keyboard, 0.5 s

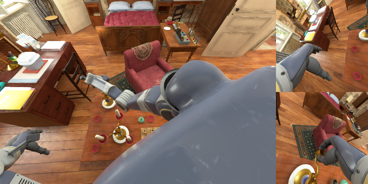R -307 676 517, -2 100 1, 16 0 99, 18, tips 15 31 124, 23 63 125, 6 65 125, -10 42 56, -22 42 51. L -443 485 35, 0 100 0, 71 0 -71, 96, tips 15 12 123, 21 -106 124, 4 -106 125, -13 -107 122, -28 -104 102. Base. Head -45 57. Camera 871, 0 84 54, 100 0 0

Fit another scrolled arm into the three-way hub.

R> f2 x15 thumb -1 -1 0
